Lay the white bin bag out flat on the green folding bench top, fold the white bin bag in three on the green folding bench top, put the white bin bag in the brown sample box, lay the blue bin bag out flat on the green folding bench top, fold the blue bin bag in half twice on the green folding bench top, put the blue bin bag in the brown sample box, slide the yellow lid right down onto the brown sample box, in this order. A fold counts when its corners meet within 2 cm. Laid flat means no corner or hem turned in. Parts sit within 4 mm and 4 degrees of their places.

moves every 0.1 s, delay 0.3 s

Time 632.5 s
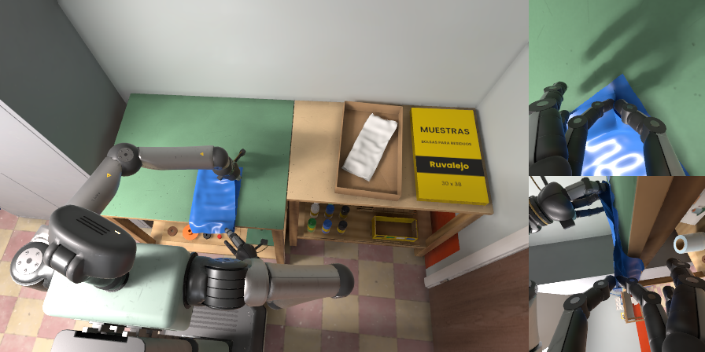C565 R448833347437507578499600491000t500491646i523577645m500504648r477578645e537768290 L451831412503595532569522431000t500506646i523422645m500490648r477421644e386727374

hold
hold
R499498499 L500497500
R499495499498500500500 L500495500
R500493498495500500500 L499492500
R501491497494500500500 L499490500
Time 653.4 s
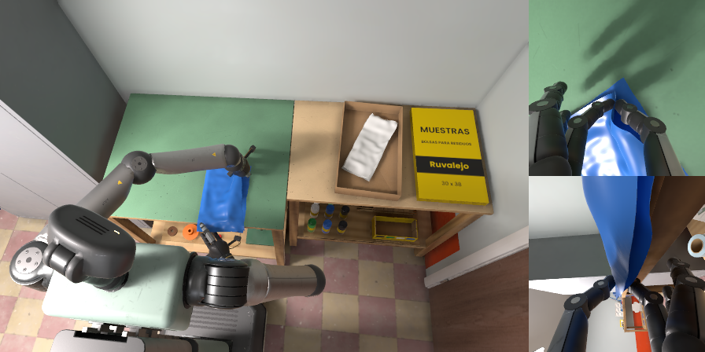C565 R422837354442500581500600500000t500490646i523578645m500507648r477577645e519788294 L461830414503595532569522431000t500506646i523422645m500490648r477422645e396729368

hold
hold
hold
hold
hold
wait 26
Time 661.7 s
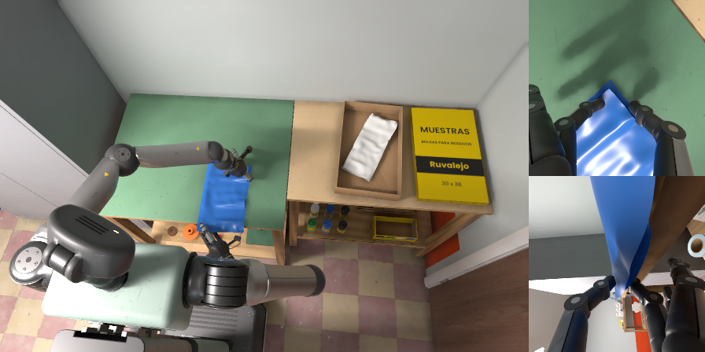C565 R422837354442500581500600500000t500490646i523578645m500507648r477577645e519787294 L463832413524594524563504422034t500527645i523397629m500475647r477398629e383729375

L510498500499500499500
L510498499
L510497501
L509494503499501500500
L504487506499501499500
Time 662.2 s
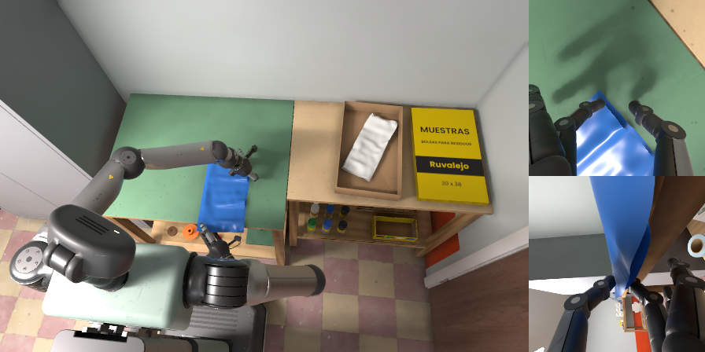C565 R422837354442500581500600500000t500490646i523578645m500507648r477577645e519787294 L469832413527594521562500421034t500527645i523397629m500475647r477398629e387731374

L500481509498501498500
L495476512498500498500
L490473513498499498500
L482474513497495498500
L474476513497491497500
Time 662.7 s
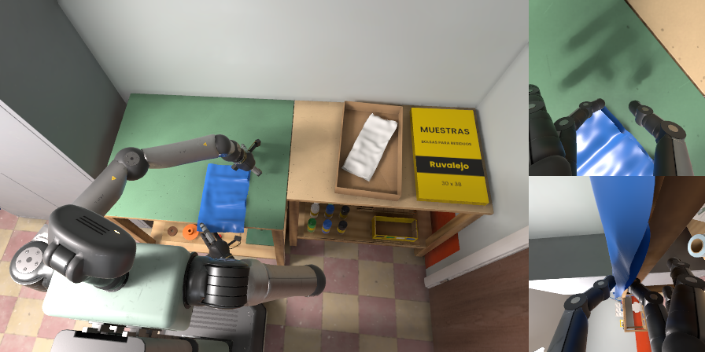C565 R422837354442500581500600500000t500490646i523578645m500507648r477577645e519788294 L473826416529594518561497421034t500527645i523397629m500475647r477398629e390729372

L466479513498487497500
L461480513499484498500
L460481512499483498500
L459482513498482498500e463494509
L463484511498484499500e470496506
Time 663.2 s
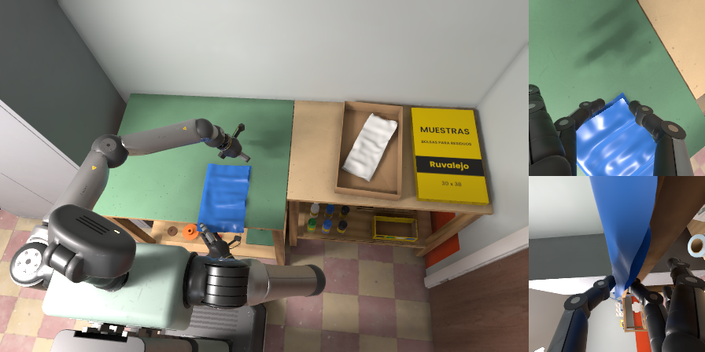C565 R422837354442500581500600500000t500490646i523578645m500507648r477577645e519788294 L460813424530593519573491432034t500527645i523397629m500475647r477398629e376721379

L468485510499486499500e474497504
L477489507499490499500e482496502
L484494503499494500500
L493496501
L498498500500499500500
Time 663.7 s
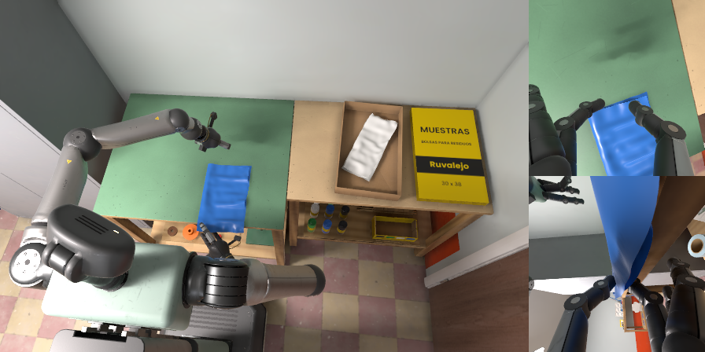C565 R422837354442500581500600500000t500490646i523578645m500507648r477577645e519787294 L440805430526593526589487456034t500527645i523397629m500475647r477398629e357717383

hold
L499500499
hold
hold
hold
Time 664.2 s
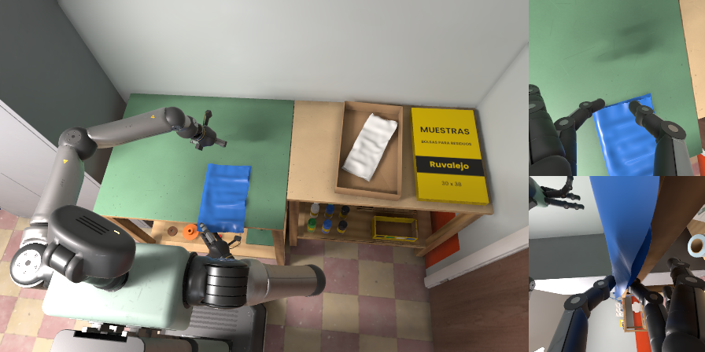C565 R422837354442500581500600500000t500490646i523578645m500507648r477577645e520788294 L438803431525593526591487460034t500527645i523397629m500475647r477398629e355716383

L497499499499498500500t500498500m500502500
L495499498498495499500t500495500m500505500
R499500498 L491499498497491499500t500495500m500505500
R499500497 L487499498496487499500t500495500m500505500
R499499496 L485498498495485499500t500495500m500505500
R499499497 L484499497494483499500t500495500m500505500
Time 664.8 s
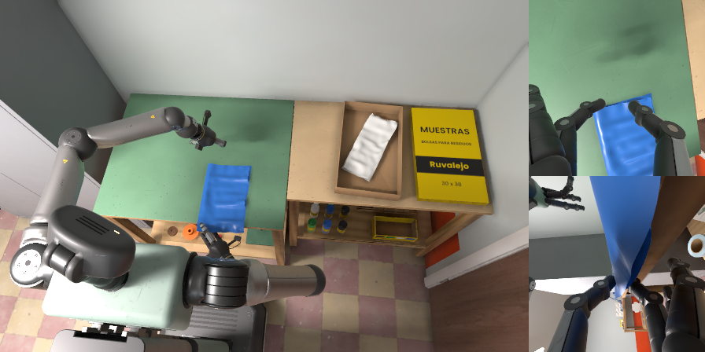C565 R422837354442500581500600500000t500490646i523578645m500507648r477577645e519788294 L437804431525593526592486464031t500525645i523397629m500476647r477398629e354717383

R499500497 L484499497494482498500t500495500m500505500
R499500497 L483499497494483498500t500495500m500505500
R499500497 L483499497494483498500t500495500m500505500
R499500497m500482491r500501500 L484499497493483498500t500495500m500505500
R499500497t500503497i500506497m500493495r500507497 L486500496493484498500t500495500m500505500
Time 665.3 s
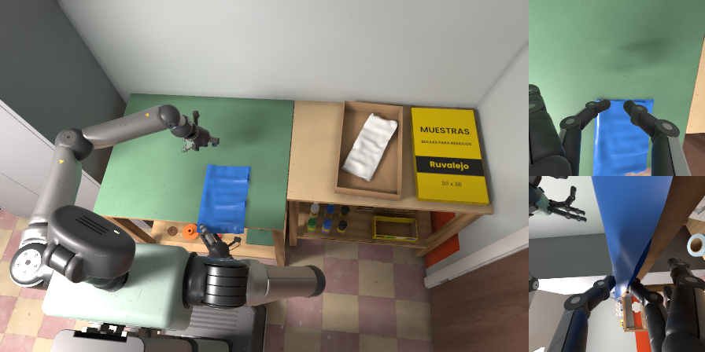C565 R422837353442500581500600500000t500490646i523578645m500507648r477577645e519788293 L429804430519595523598482494016t500518645i523397629m500484647r477398629e350718383

Rt500485499i500514492m500514499r500515492 L487500496493484497500t500495500m500505500
R499500499t500478499i500523485m500528499r500522485 L488500495493484495500t500495500m500506500
R499501499t500472500m500530500r500518487 L488500494492484494500t500495500m500505500
R499501499i500512491m500520499 L488501493492484494500t500498500m500503499
R499501499r500505496 L489501494493484495500t500494498i500502502m500508496r500503503
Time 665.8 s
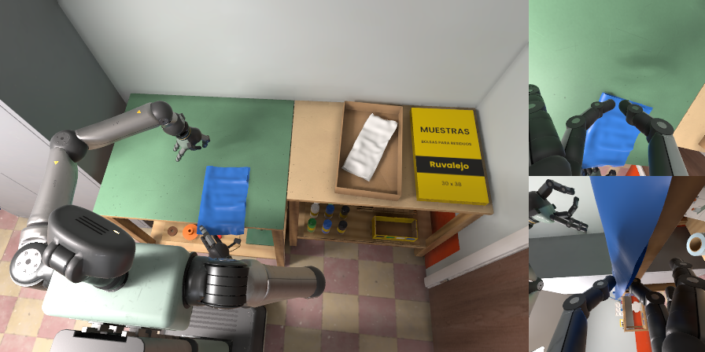C565 R422837352442500581500600500000t500490646i523581644m500508647r477581644e519788293 L422804428517597517595479524004t500512645i523397629m500490647r477398629e345720383

Rm500503500r500502498 L489501494493484495500t500495498i500506505m500508497r500506505
R500501499 L488501494492485494500t500496498i500506505m500506497r500506505
L488500493492485494500m500506498r500505504
R499501499 L488501493492484494500i500504503r500505504
R499501499 L489501494492484494500i500504503r500505503
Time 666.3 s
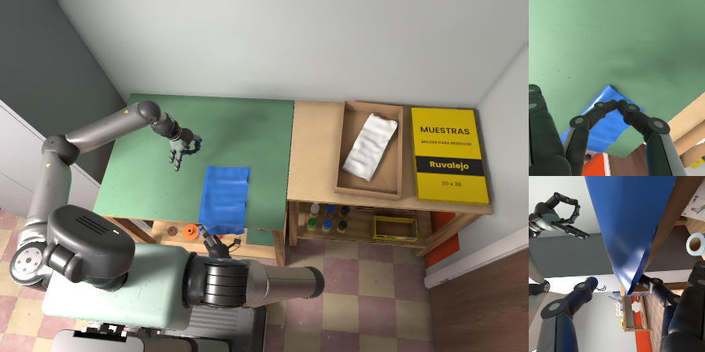C565 R422838352442500581500600500057t500462645i523603629m500537646r477602629e519788293 L415805425524597509577475558000t500508645i523399631m500494647r477400631e336725383

R499501499 L489501493492484494500i500504503r500503502
R499501499 L489500493493484494500i500503502m500505498r500502501e482502496
R500501499 L489501493493485495500r500501501e481499494
R500501499 L489500493492485494500t500497499i500502501e482504494
R500501498 L490502493491484494500r500501501
